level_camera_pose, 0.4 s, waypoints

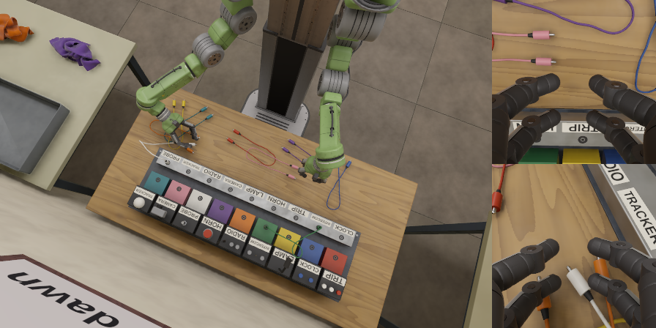R -244 1186 407, 60 65 -47, -62 0 -78, 24, tips 18 -20 146, 18 20 147, -18 21 147, -18 -20 146. L 252 1072 236, 0 100 0, 92 0 -40, 24, tips 18 20 147, 18 -20 147, -18 -20 147, -18 20 147. Base. Camera 1237, 0 97 25, 100 0 0
R439796352560565453438500422024t500500500i500500500m500500500r500500500 L563768309500600500592500460024t500500500i500500500m500500500r500500500 B500500500

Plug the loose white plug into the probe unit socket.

R436794354569548445438500422024r500502499 L563768309500600501592500460024m500501500r500499500
